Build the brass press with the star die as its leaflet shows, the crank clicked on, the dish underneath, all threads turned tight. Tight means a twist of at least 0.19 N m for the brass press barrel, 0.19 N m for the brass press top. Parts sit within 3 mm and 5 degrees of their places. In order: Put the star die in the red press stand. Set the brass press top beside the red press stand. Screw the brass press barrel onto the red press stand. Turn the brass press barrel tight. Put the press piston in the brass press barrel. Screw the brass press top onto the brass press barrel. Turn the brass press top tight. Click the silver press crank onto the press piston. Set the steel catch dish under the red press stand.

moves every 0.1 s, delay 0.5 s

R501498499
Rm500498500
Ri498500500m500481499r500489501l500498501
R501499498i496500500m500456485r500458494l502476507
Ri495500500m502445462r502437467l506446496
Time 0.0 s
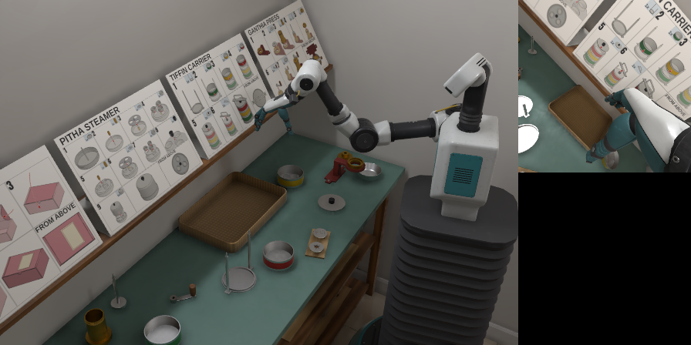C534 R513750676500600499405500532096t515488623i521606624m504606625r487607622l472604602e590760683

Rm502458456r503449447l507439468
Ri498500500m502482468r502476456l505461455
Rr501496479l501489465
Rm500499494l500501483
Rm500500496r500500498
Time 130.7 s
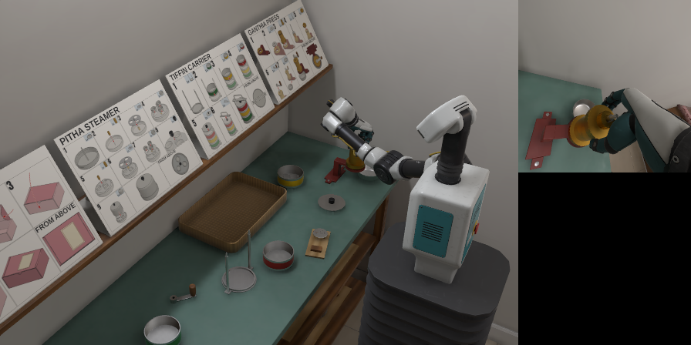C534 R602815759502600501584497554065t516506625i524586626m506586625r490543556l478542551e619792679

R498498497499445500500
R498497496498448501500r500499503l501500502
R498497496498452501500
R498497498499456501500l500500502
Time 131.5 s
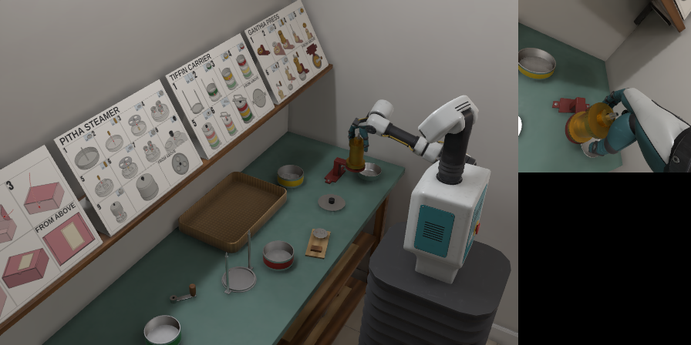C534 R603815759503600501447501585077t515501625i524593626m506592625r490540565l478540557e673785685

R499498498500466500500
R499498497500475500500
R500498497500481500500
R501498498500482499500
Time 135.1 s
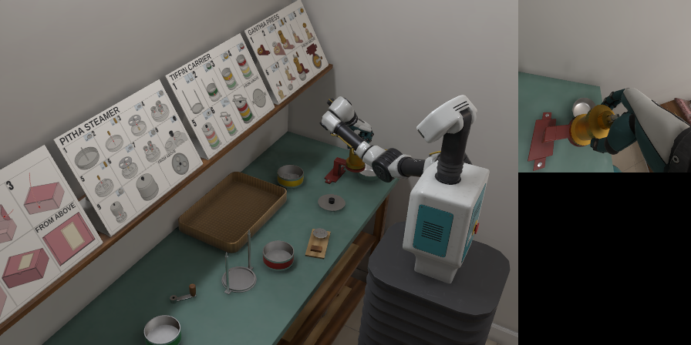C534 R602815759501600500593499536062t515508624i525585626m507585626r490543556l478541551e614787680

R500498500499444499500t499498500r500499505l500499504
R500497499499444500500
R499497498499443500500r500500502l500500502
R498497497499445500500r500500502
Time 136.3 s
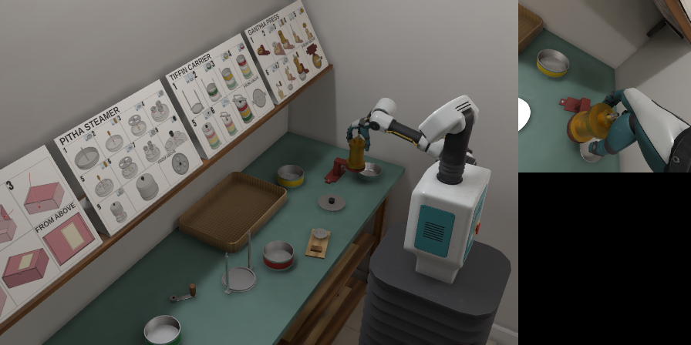C534 R602815759503600501433502574077t515501625i524593626m507593626r490540563l478540557e675782686

R499498497500475500500
R500498497500481500500
R502498498500483499500
R501498498500483499500
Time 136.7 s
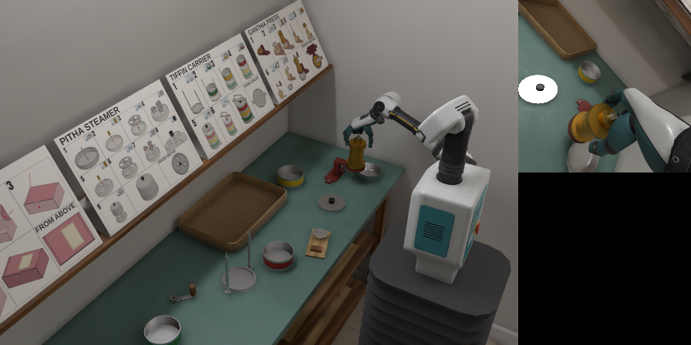C534 R603815759503600501403502525077t515501625i524593626m507593626r490540566l478540559e667780689

R501498499500482499500
R500497497500487500500t500511500i500490500m500489500
R499497495500496500500
R502498496501502499500t500510500i500490500m500488500
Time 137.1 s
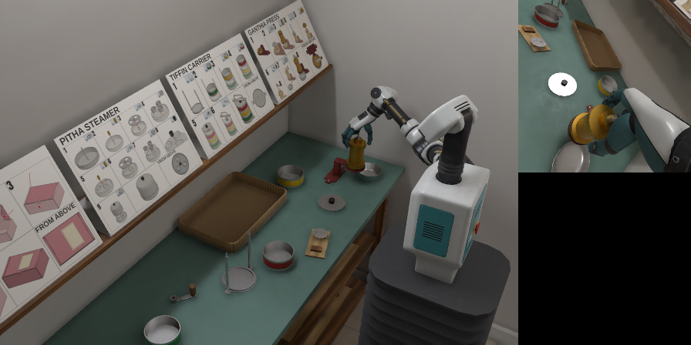C534 R602815759502600501401502484077t515501625i524593626m507593626r490540566l479540559e651779692

Rt500501500i500501500m500499499
Rt501510500i499497500m499495499r500500498l500500499
Rt502519499i499493500m499491498r500500497l501500497
R502498497t503521498i499490499m500489498
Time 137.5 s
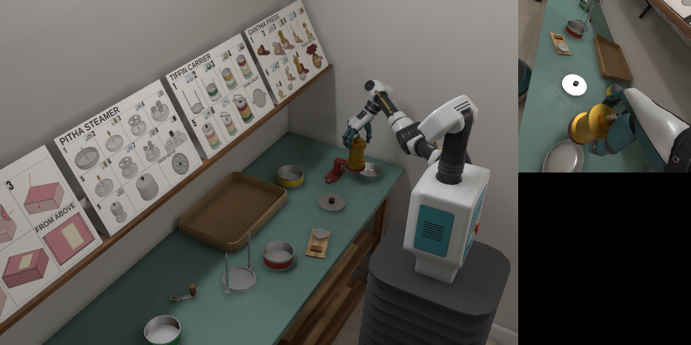C534 R602815760501600500408501461073t515503625i524590626m507591626r490540566l479540559e636769694

R502498498500505500500t503521498i499488499m500487498r500500497
R502498498501514500500r500500497l500500498
R502498497501520500500t502520498l500500498
R502498497501521501500m500487498r500500497l500500498
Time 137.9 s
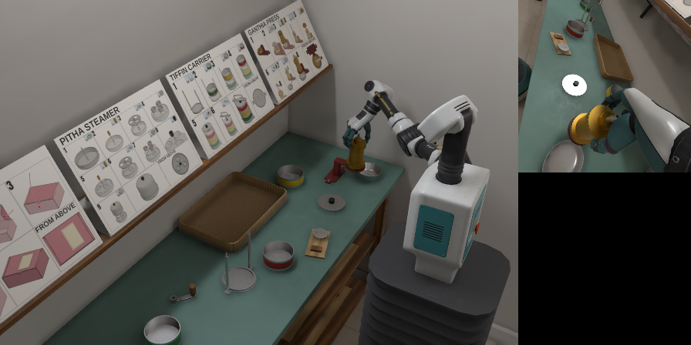C534 R602815759502600501408502462064t514507625i524587626m506586626r490540566l478540559e638771694

R502498498500522501500l500501498
R502498498500525500500r500501497l500501498
R502498498501532500500
R502498498501537501500r500501498l500501498
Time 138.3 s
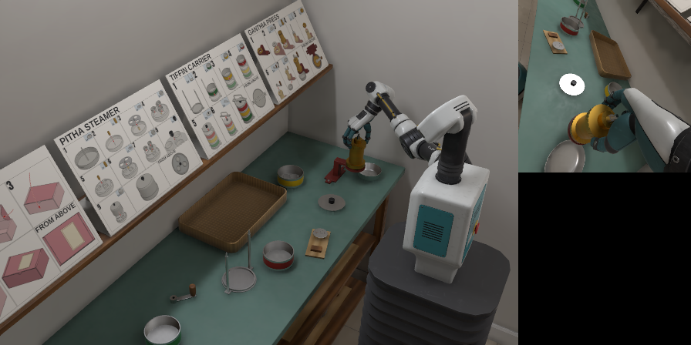C534 R602815760502600501404503471062t516509625i524586625m506586625r490540562l479540556e643775693

R502498497501539501500
R501498497501539501500
R501498497501538501500t501519498i498487500r499501499
R501498498501541501500
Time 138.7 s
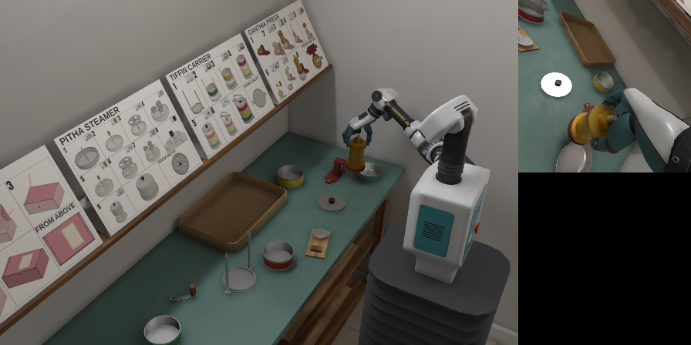C534 R602815759503600501400503504062t515510625i524586625m506586625r490540559l478540553e659780690

R501498498502547501500
R501498498502551501500
R501498499502554501500
R501498499502555500500t498519497r500501499
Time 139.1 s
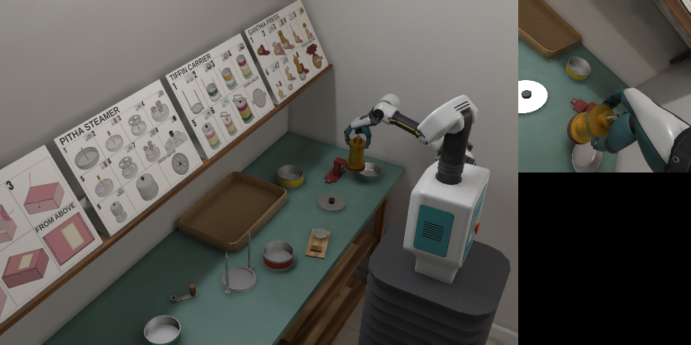C534 R602815759503600501417502556062t515510625i524587625m506586626r490541557l478541551e675779687

R501498498502555500500
R501498498502554500500
R502498498502554499500
R502497498502551499500t499522498i499489499m501489498
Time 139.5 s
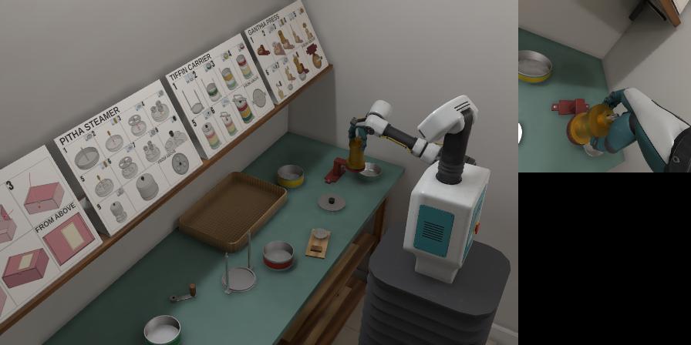C534 R602815759502600501470500595062t517510625i524587626m506586626r490542556l478541551e666792683

R502497498502544499500
R502497498502539499500t499521498i499490499
R502497497501518499500t500510500i499496500m500495499
R502497498501488499500t501500500i499501500m499500500
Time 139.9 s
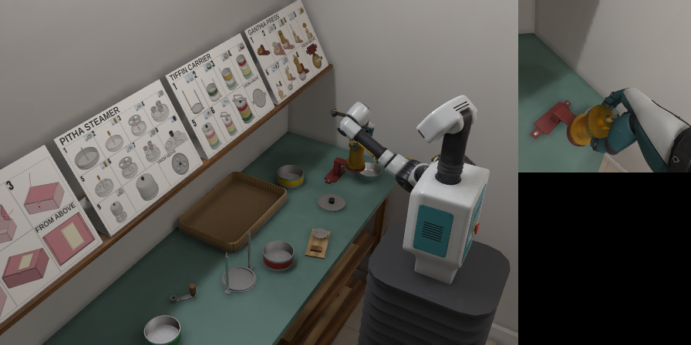C534 R602815759501600501549499587062t516508624i524585626m506585626r490543556l478542551e635800678

R502497498500467499500t501498500i499503500m499502500
R502497498500456499500t500496500i500504500m500504500
R501498499500449499500t499493500i500508500m500508500r500499502l500499501
R501499500499445499500i500505500r500499504l501497503
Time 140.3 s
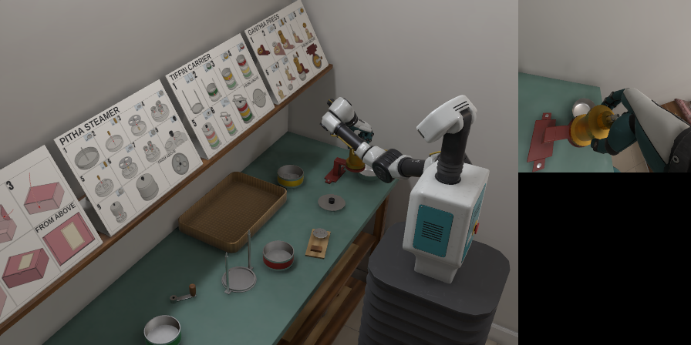C534 R602815759502600501593498537062t514508624i524585626m507585626r490543556l478542551e615787680

R500498500499445499500t499497500i500502500r500497505l501498505
R500498499499444500500m500501499r500499506l501499503
R499498498499444500500t500501500l500500502
R499497497499446500500r500500504l500500502
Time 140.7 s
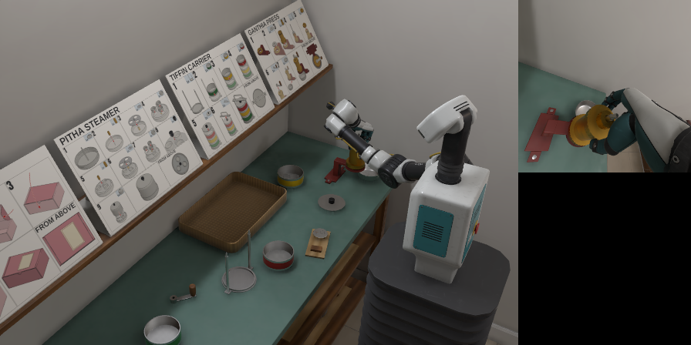C534 R602815759502600501574498568067t516505624i524588626m506587626r490543556l478542551e624796678

R498496497498449501500r500500502
R498496497498453501500r500500502l501500502
R499497499499458501500l501500502
R499497500499461501500r500500501
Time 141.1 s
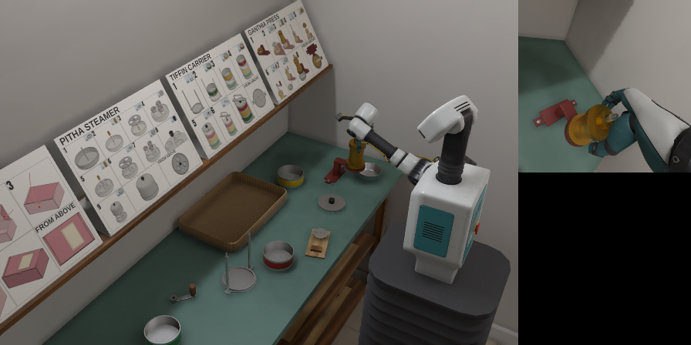C534 R603816760503600502501498600078t515500624i524593626m506593626r490540561l479539555e653799680

R499497500499462500500l500500502
R500498499499462500500l500500501
R500498499499461500500
R499498499500466500500
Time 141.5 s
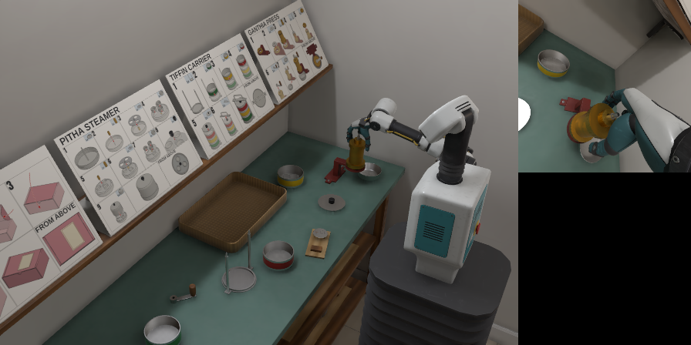C534 R602815759503600501432501573077t515500624i524592626m506593625r490540565l478539557e675781686

R499498497500475500500
R501498497500481499500
R501498498500483499500
R501498498500483500500
